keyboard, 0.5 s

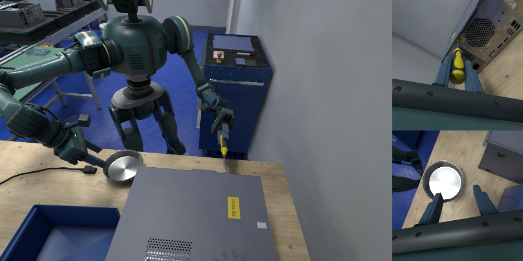R -279 493 408, 44 86 25, 50 0 -86, 57. L 118 524 523, -4 2 -100, -33 94 3, 24. Camera 1576, 2 68 74, 100 -4 0

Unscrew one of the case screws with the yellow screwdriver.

L> a1 i5 j63 x24
